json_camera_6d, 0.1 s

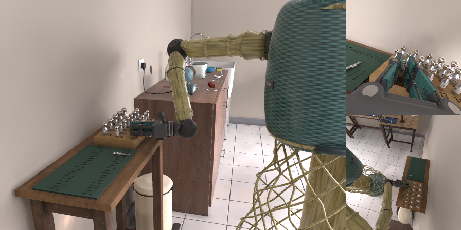R -167 60 1241, -99 1 11, 10 -31 95, 16. Camera 510, 0 -95 -31
{"arm": {"position": [-0.167, 0.060, 1.241], "rotation": [-0.039, -0.951, -0.306, 0.102, -0.308, 0.946], "gripper": 0.016}}

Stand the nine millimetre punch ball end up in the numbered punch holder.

{"arm": {"position": [-0.167, 0.059, 1.241], "rotation": [-0.038, -0.951, -0.306, 0.102, -0.308, 0.946], "gripper": 0.024}}
